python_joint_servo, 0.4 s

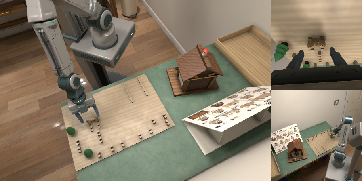R joints 96 33 23 122 2 9 -38, 217 -470 73, 28 -26 -92, 69 73 0, 72. Torso joints 555. Base. Camera 583 -628 841, -24 43 -87, 92 39 -6
arm.servo_j([1.675, 0.574, 0.400, 2.124, 0.043, 0.154, -0.657])
arm.gripper.move(0.072)
torso.move(0.555)
base.move(0.000, 0.000, 0.000)

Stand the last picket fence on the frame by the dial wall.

arm.servo_j([1.654, 0.643, 0.376, 2.126, 0.031, 0.085, -0.661])
